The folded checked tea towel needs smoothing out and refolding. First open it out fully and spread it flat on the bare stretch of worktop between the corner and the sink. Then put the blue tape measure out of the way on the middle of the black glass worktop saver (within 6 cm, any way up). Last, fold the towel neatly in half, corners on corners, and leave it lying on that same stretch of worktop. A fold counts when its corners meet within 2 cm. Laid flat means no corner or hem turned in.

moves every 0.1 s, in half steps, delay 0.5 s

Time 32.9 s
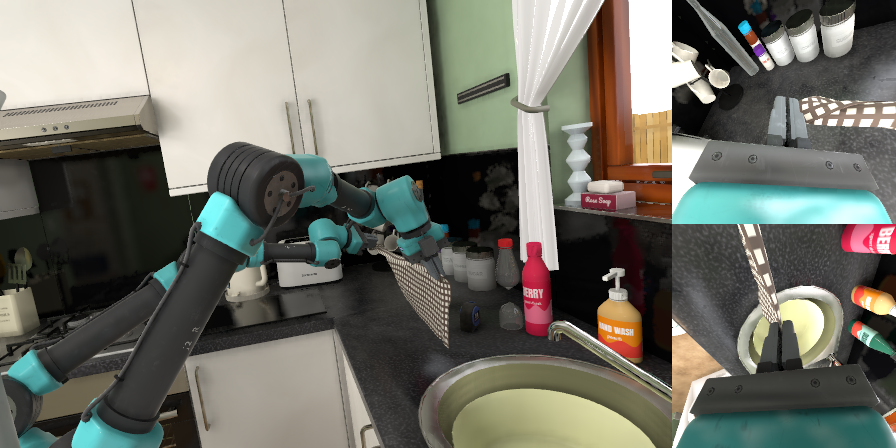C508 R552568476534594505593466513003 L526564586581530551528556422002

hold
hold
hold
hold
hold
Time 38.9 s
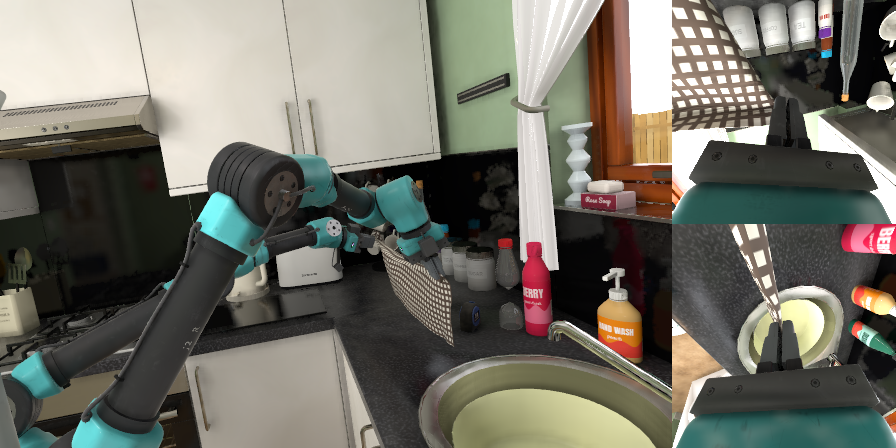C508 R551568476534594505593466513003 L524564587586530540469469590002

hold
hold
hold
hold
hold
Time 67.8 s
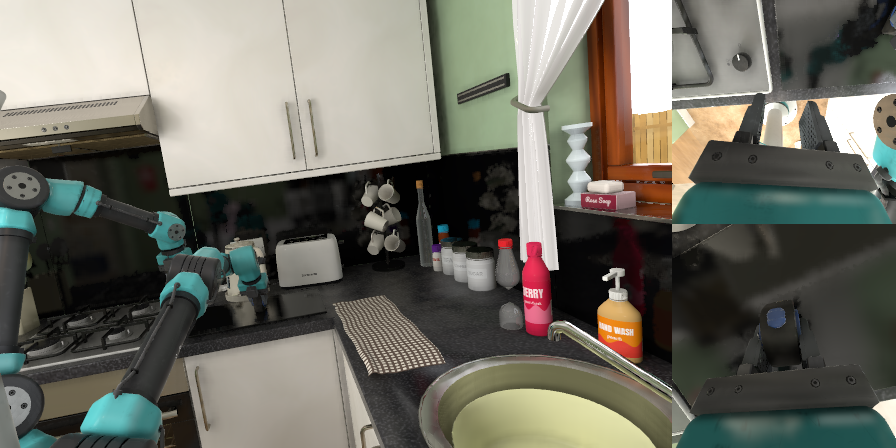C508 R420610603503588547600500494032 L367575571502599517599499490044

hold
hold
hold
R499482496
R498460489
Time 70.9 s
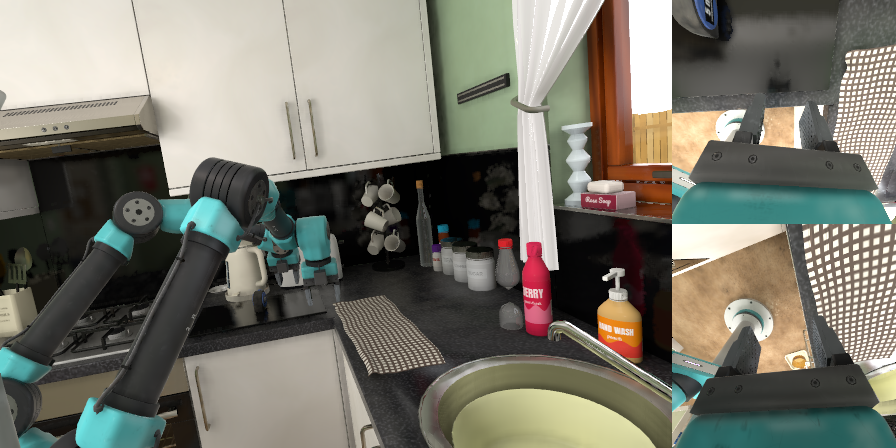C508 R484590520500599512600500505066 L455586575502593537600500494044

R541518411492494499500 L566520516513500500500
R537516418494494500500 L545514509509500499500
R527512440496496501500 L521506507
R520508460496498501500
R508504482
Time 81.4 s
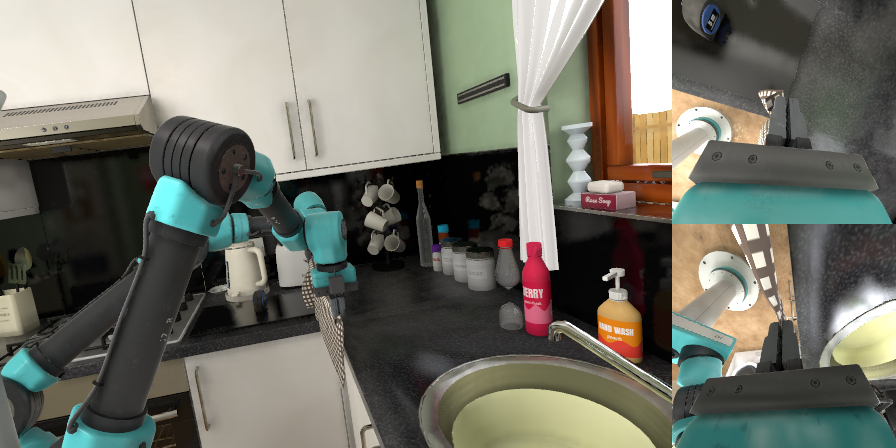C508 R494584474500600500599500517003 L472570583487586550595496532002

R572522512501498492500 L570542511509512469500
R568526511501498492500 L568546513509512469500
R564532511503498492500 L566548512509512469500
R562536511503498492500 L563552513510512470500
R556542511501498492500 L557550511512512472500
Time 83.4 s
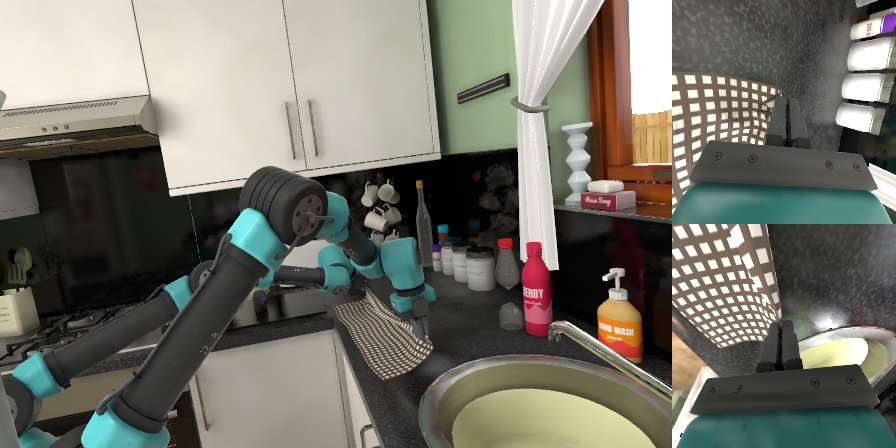C508 R540605482514599502597486522003 L514602591549564560577437505002

R455518489497496508500 L455516489496500537500
R459518490499496508500 L460520488495500534500
R465518492499496508500 L463520491496500530500
R468518493500496506500 L468520493497500527500
R474516495501498504500 L475516493497500520500
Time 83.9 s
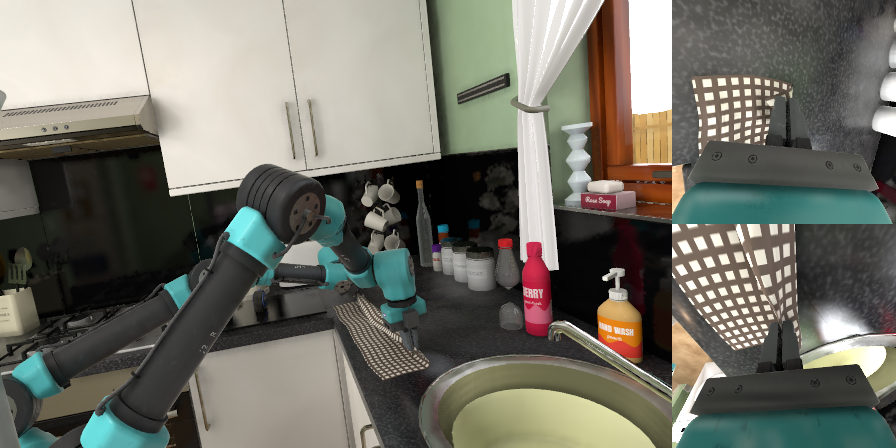C508 R531611480508600501597492525003 L505607589531576558591459505002

R480514495499498504500 L480514495499500515500
R491508497499498504500 L490508499499500508500
hold
hold
hold
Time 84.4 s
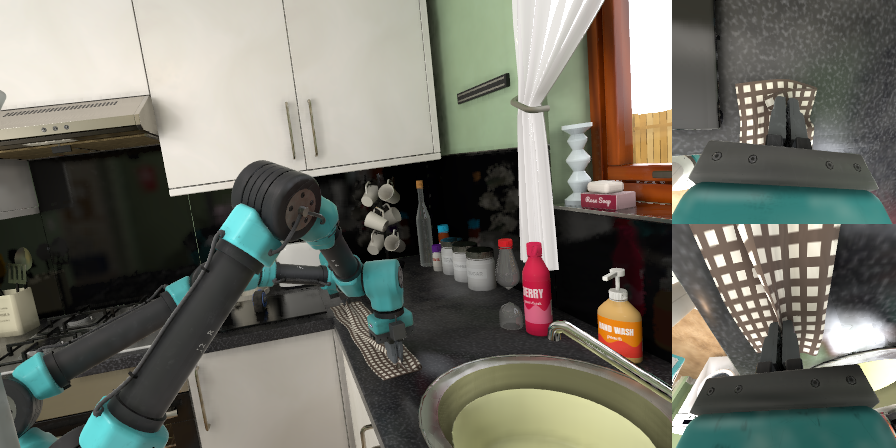C508 R521616477502600500596498528003 L495612586509584554599485506002

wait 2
L510482501501500492500
L522462503501500484500
L535450504503502473500
L545454505505502466500
L554462504507502462500
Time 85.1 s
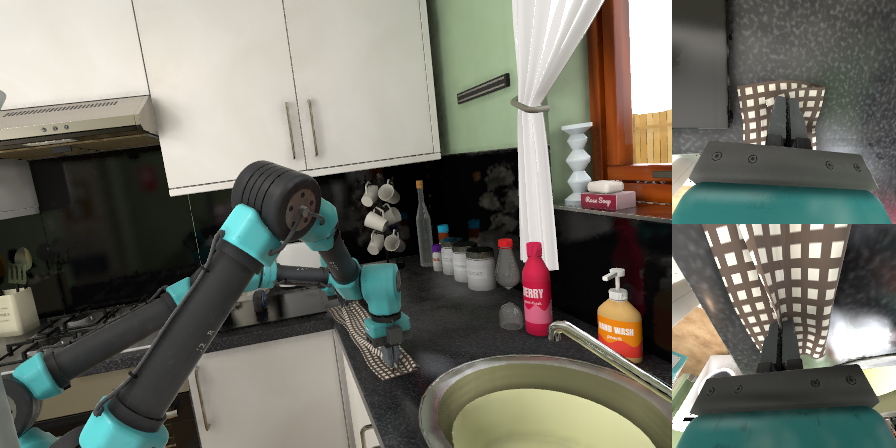C508 R519618477500600500596500529003 L494613585505584553599491506002

L556478502507504462500
L556490502507506462500
L554500504506506464500
L546506503506504470500
L534506501505502479500
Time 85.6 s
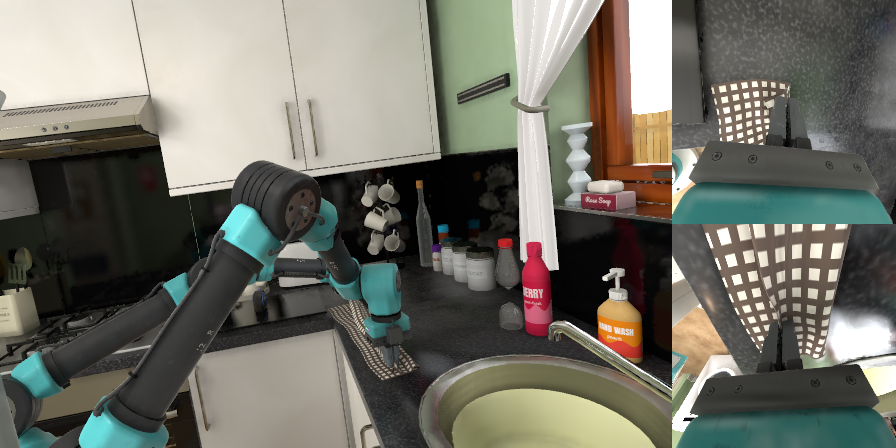C508 R519618477500600500596500529003 L502603586523579556595469505002

L518504502503502486500
hold
L499500502
hold
hold
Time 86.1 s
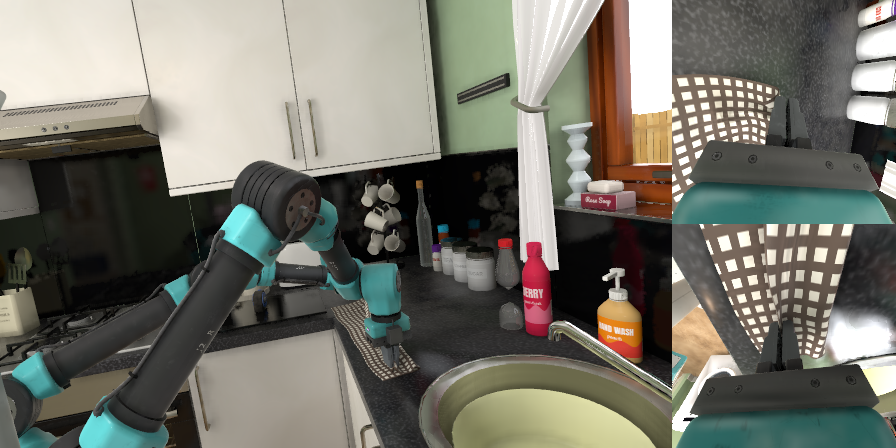C508 R519618477500600500596500529003 L515602587547565559581442499002

hold
L488494498499500508500
L473488497498498518500
L461484497495498526500
L453488494493498532500
L450494491495496534500
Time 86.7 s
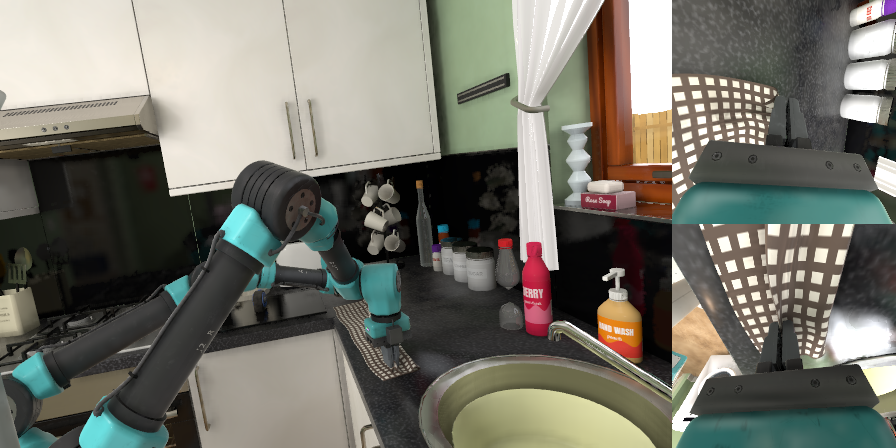C508 R519618477500600500596500529003 L517602587550563560579439498002

L452504492495496534500
L452514492495498532500
L455524491496498530500
L460532493495496526500
L468538495495496520500
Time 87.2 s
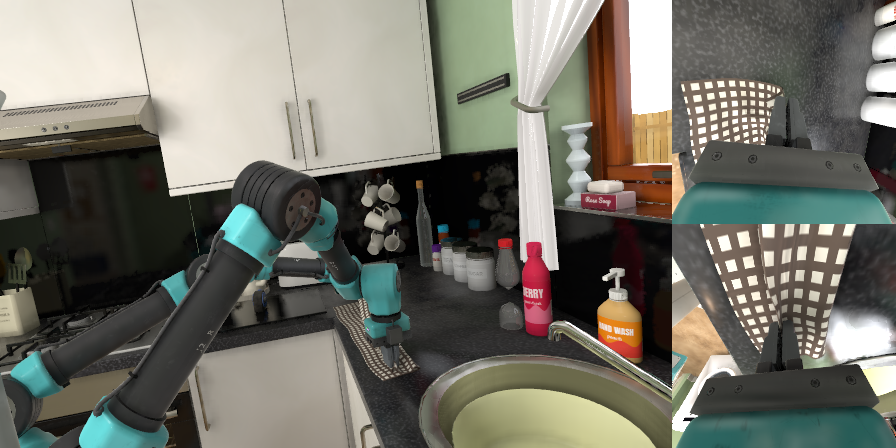C508 R519618477500600500596500529003 L508599586536574558590456501002

L478538497499498516500
L486536497499498516500
L492532497497498514500
L494524500498500512500
L496516499
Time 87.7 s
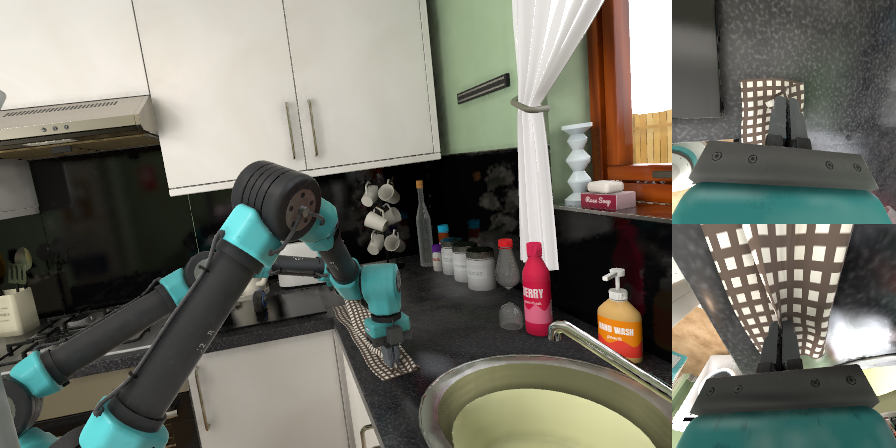C508 R519618477500600500596500529003 L496605584513583554598481505002

hold
L500500500
hold
hold
R500500500500500500517 L500500500500500500518
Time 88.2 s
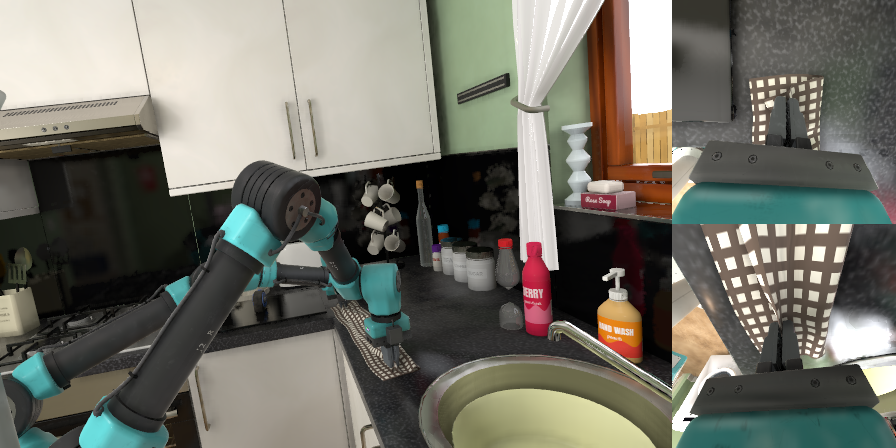C508 R519618477500600500596500529003 L493613584502585553600494506002

hold
hold
hold
R497502501 L498500499
R490504499 L490502499
R480504495 L482502496
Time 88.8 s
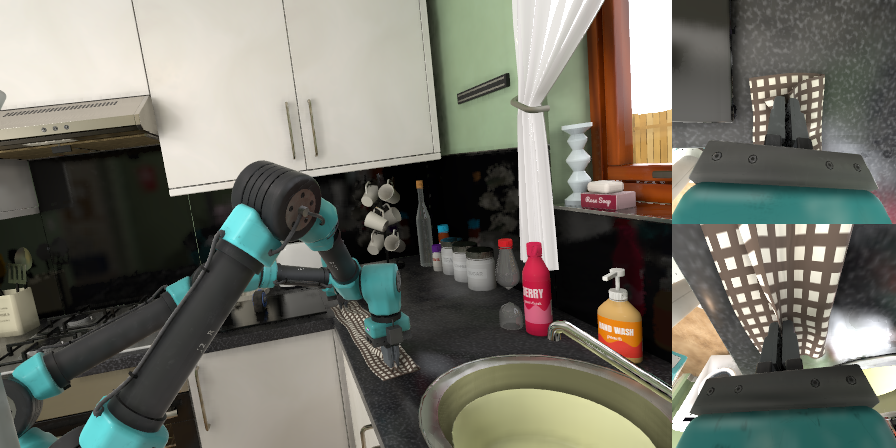C508 R519618477500600500596500529007 L493614584502585553600494506008

R473502493 L476500496
R472498495 L475498493
R477488494 L479488495
R480474495 L484474497
R480458495 L482458496
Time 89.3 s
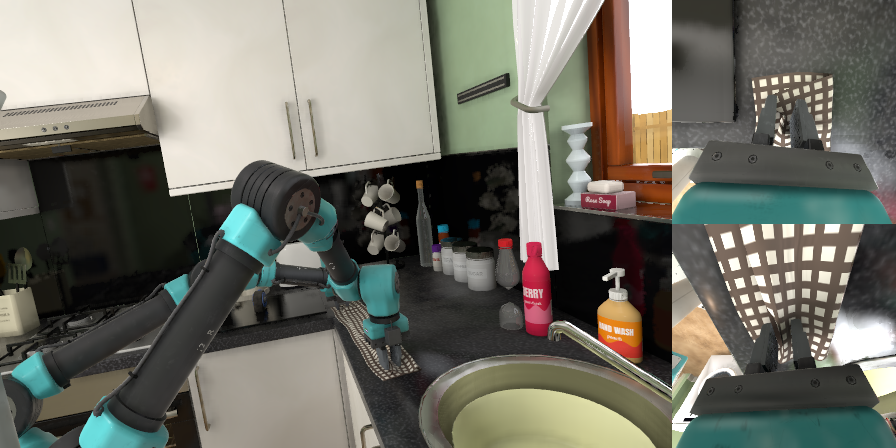C508 R518618476500600500596500529020 L492614583502585553600494506020

R479446495 L479448495
R471438492 L470436494
R462432493 L461430491
R465444492 L467442493
R475462493 L477460494
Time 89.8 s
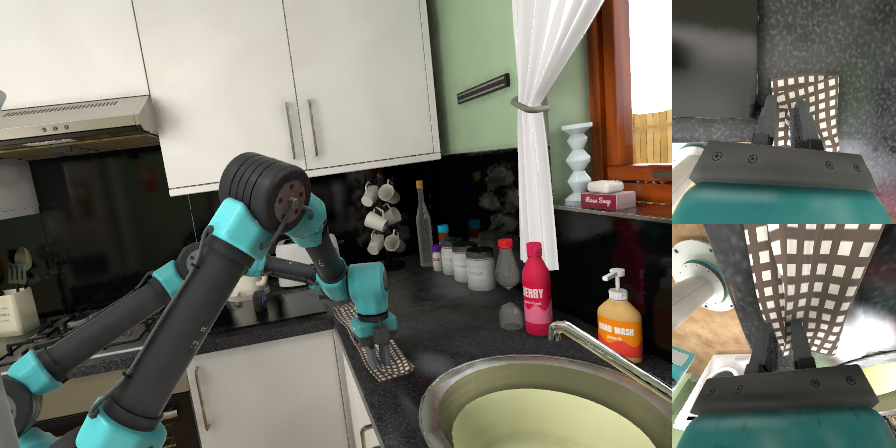C508 R511614475500600500596500529020 L486610582502585553600494506020

R490482499 L489482496
L496494499
R500500500
hold
R501500503 L500500500500500500480
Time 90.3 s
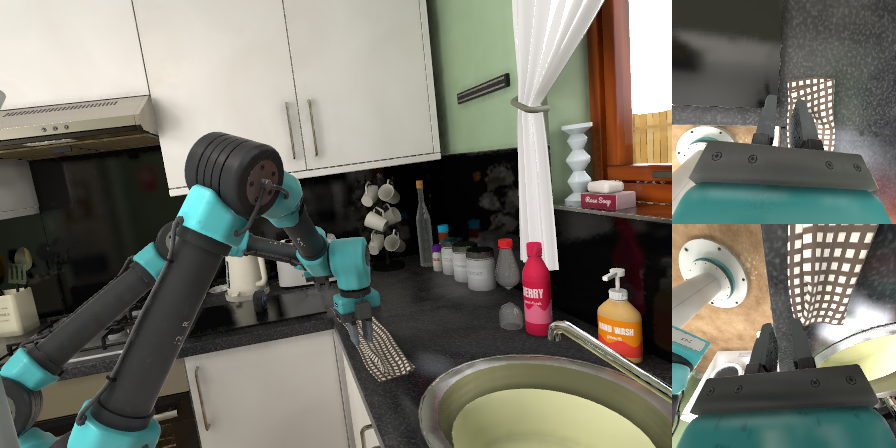C508 R503599473500600500596500529020 L478594580502585553600494506020

R504504518500504500500
R510508539500506500500
R516514563500510500500
R521518581500514500500 L504502501
R523522593500516500500 L514510509501504503500
R525524600500516500500 L525520519503512503500
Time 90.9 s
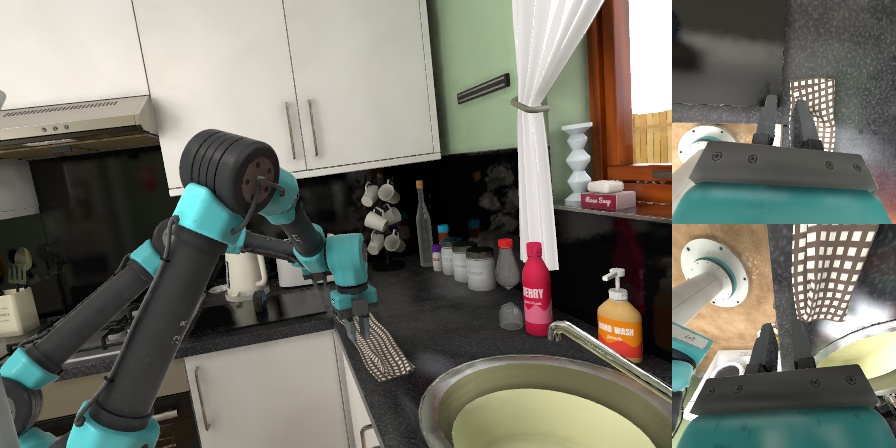C508 R502597473500600500596500529020 L477593580502585553600494506016

R522524594500514500500 L540532531502518505500
R521526587501514498500 L553542537504522506500
R516532569501510498500 L550550534504522506500
R510536552500506500500 L540548531503518503500
R505540535502504501500 L525546519502512501500
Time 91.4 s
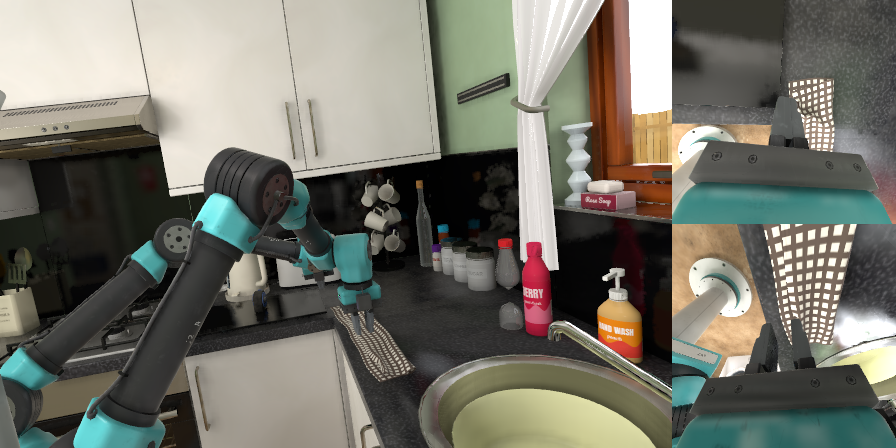C508 R506601491500600500598500518020 L478593580502585553600495505000

R502544526 L514546509502506501500
R500540517 L506540502
R501534511 L502534501
R498520506 L500518500
hold
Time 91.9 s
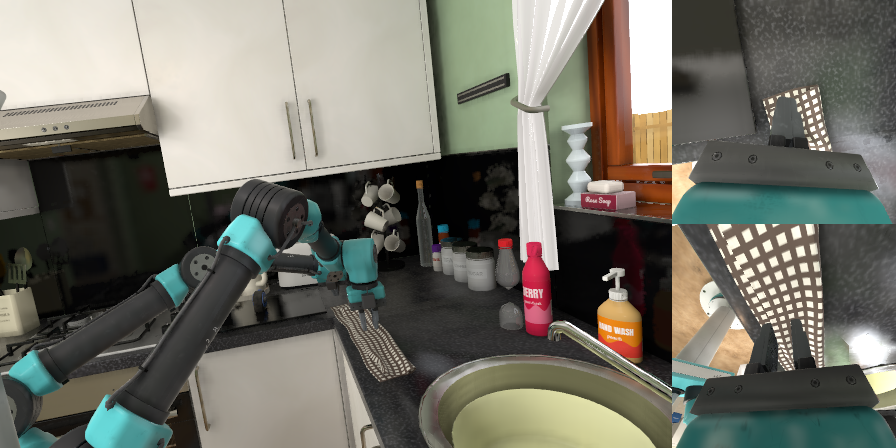C508 R511609512500600499600500508020 L490604589508583555599499487000

hold
hold
hold
R500502500 L499502502
hold
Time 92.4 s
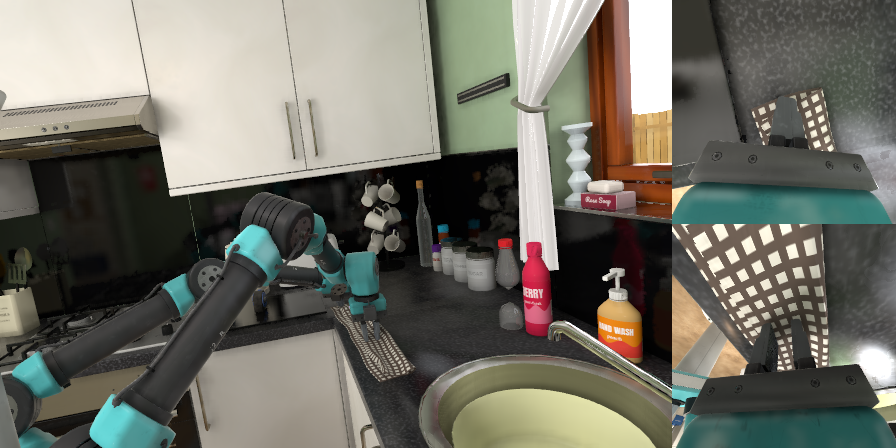C508 R511619516500600500600500507020 L492614590509583555599500484000

R500504500 L499504502
R501504498 L499504504
R500504500 L500504506
R500504500 L499502510
L496502511
L494502511
L495500509
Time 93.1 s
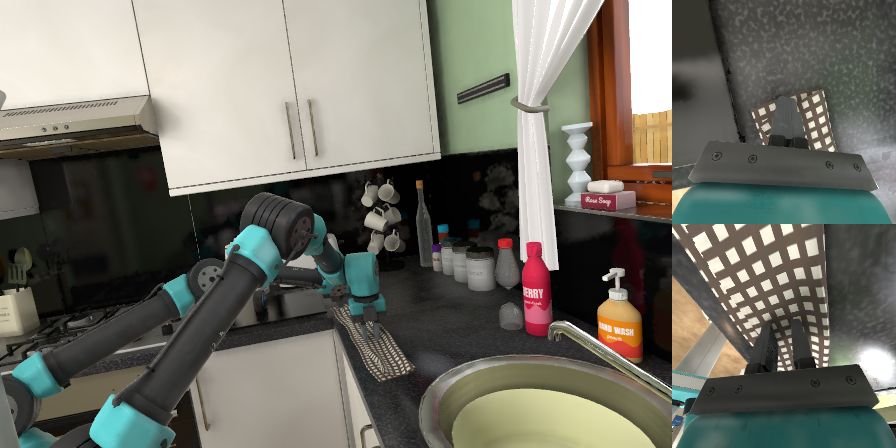C508 R511619516500600500600500507020 L492614591509583555599500484000

L494500511
L494500511
L495500509
L497500508
L498500506
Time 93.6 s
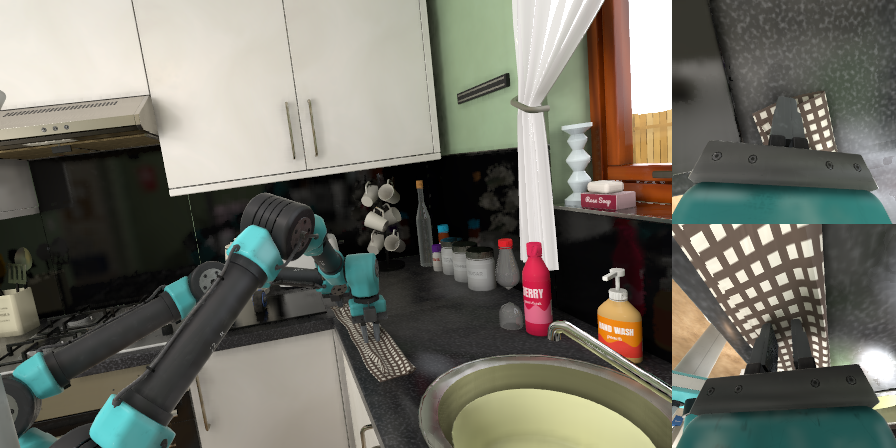C508 R511619516500600500600500507020 L491615593509583555599500484000

hold
hold
hold
R500484500 L500480500
R498464495 L496460499
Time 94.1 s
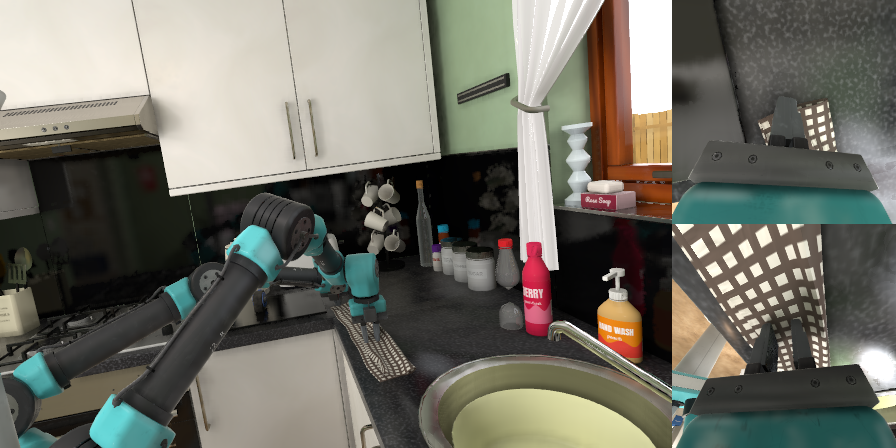C508 R511619516500600500600500507020 L489614595509583555599500484000

R486450472 L482446490
R471448448 L467448478
R459448429 L455446470
R455456421 L450458468
R456460424 L448460467
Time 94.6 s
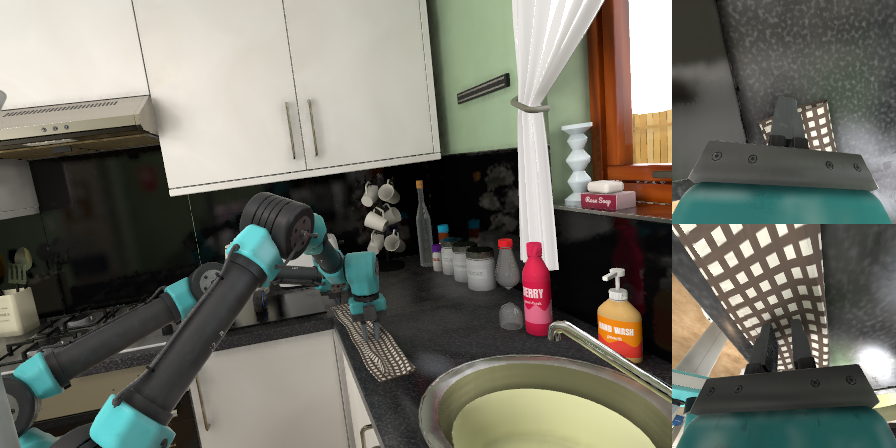C508 R511617516500600500600500507020 L489612595509583555599500484000

R459462429 L453464469
R470474447 L467474478
R481482464 L477484486
R491492482 L487492494
hold
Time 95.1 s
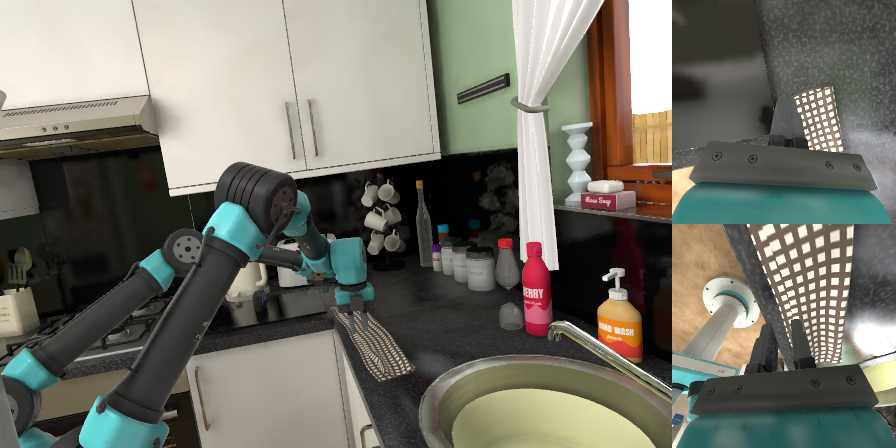C508 R502604500500600500600500507020 L479599588509583555599500484000

hold
hold
hold
R496486492500502500540 L496486492500500500540
R491472482 L491472482500500500540
